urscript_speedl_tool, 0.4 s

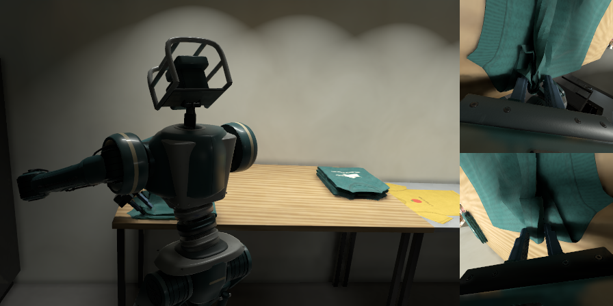R -306 656 1621, 68 73 8, -73 68 -7, 28. L -288 657 1396, 72 69 8, 69 -72 7, 28. Base. Camera 695, 2 28 96, 100 -7 0

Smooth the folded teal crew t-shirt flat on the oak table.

speedl(in_tool([0.000, 0.018, -0.035, -0.17, 0.00, 0.00]), a=5) # right
rq_move(184) # right
speedl(in_tool([-0.001, -0.013, -0.035, 0.14, 0.00, 0.00]), a=5) # left
rq_move(183) # left
set_base([0.000, 0.000, 0.000])
